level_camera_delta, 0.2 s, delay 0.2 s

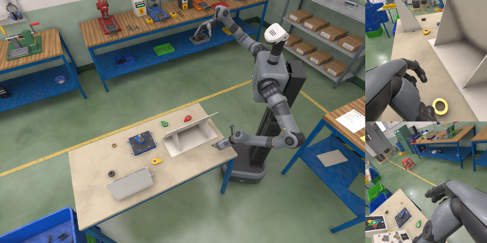R 119 777 1436, -27 52 -81, -87 24 44, 96, tips 17 -13 122, 29 106 123, 6 107 125, -18 107 121. L 224 1353 873, -20 88 44, 86 -6 50, 31, tips 17 -14 109, 27 -79 110, 6 -44 74, -13 -40 66. Base. Camera 1415, -3 77 63, 100 4 0

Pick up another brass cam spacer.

R500500500 L509512511499501498500t500500500i500500500m500500500r500501499 B500500500
